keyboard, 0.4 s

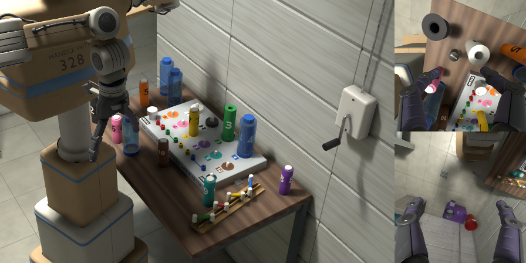R -164 864 1069, 0 100 0, 61 0 80, 126, tips 0 -74 146, 0 74 147. L -271 1239 1874, 0 100 0, 58 1 81, 70, tips 0 44 146, 0 -43 146. Base. Camera 1410, 2 61 79, 100 -4 0

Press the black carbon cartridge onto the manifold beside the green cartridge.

R> a1 L> a67 f12 w6 q8
